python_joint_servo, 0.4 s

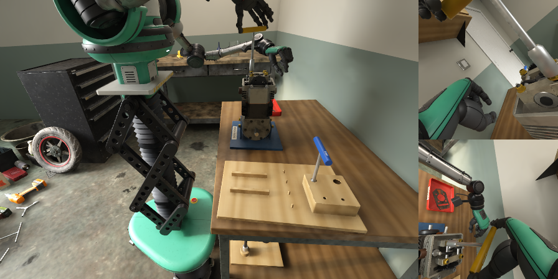R joints 111 6 -90 105 65 -83 48, 397 132 1210, 32 -31 -89, 69 72 0, 96, tips 24 -13 121, 22 116 120, 4 116 125, -16 130 111, -33 115 94. L joints 22 36 -14 91 99 -56 -62, 536 156 1043, 30 -50 -81, -37 72 -59, 7, tips 15 -32 124, 15 -62 125, 6 -44 74, -10 -40 66, -22 -39 60. Torso joints 376. Base. Camera 313 -736 1242, -11 85 -51, 99 9 -6
right.servo_j([1.936, 0.096, -1.570, 1.828, 1.133, -1.454, 0.830])
right.gripper.move(0.096)
right.move_thumb(0.024, -0.013, 0.121)
right.move_index(0.022, 0.116, 0.120)
right.move_middle(0.004, 0.116, 0.125)
right.move_ring(-0.016, 0.130, 0.111)
right.move_little(-0.033, 0.115, 0.094)
left.servo_j([0.391, 0.632, -0.248, 1.589, 1.724, -0.984, -1.090])
left.gripper.move(0.007)
left.move_thumb(0.015, -0.032, 0.124)
left.move_index(0.015, -0.062, 0.125)
left.move_middle(0.006, -0.044, 0.074)
left.move_ring(-0.010, -0.040, 0.066)
left.move_little(-0.022, -0.039, 0.060)
torso.move(0.376)
base.move(0.000, 0.000, 0.000)

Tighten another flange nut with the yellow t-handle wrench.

right.servo_j([1.948, 0.019, -1.577, 1.750, 1.149, -1.567, 0.958])
right.move_thumb(0.022, -0.002, 0.123)
right.move_middle(0.005, 0.104, 0.128)
right.move_ring(-0.015, 0.130, 0.111)
right.move_little(-0.034, 0.116, 0.094)
left.move_middle(0.006, -0.044, 0.073)
